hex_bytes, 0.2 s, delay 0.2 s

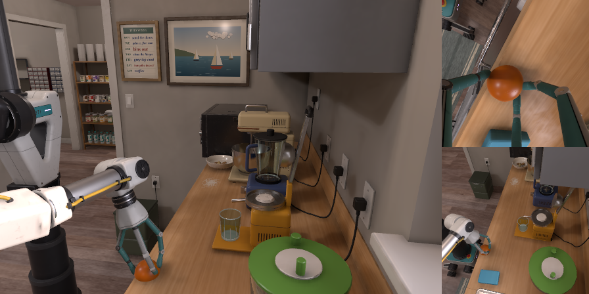R -192 551 693, 30 95 -5, 94 -30 -16, 47, tips 0 -58 201, 11 11 200, -12 11 201. Camera 571, 0 27 96, 100 0 0

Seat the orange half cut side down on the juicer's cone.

800800800800800800D268008167FF7EA7A77F48127AB7EE
